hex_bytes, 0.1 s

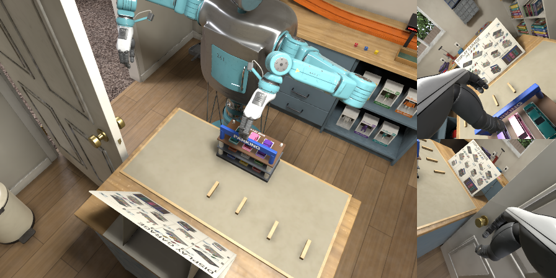R -291 799 952, 0 100 0, -21 0 -98, 10, tips 15 29 124, 15 65 125, 7 43 74. L 152 787 632, -1 100 -1, 50 1 86, 77, tips 15 -1 124, 21 -92 126, 4 -93 126. Base. Camera 1910, 2 81 59, 100 -2 0

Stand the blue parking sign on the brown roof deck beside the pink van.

800800800800800800E418008008008008008008008008007FF8067E78008008002AB800800800800800800800800800800800800
